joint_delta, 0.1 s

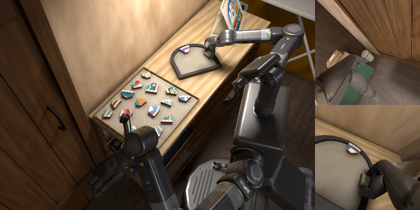R joints 95 112 -100 123 49 -63 71, 319 -562 40, 1 1 -100, 67 -74 0, 29, tips 14 15 125, 15 74 126, 6 44 68, -10 41 61, -22 40 56. L joints 129 64 -79 102 74 -115 66, 446 396 365, 0 0 -100, -76 -65 0, 96, tips 15 12 123, 21 -106 124, 4 -106 125, -13 -107 122, -28 -104 102. Torso joints 217. Base. Camera 189 665 1240, 20 -54 -82, -95 -33 -1

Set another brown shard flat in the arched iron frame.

R504502534511524467490506t500496500i500506500m500500500r500500501l500500500 B500500500
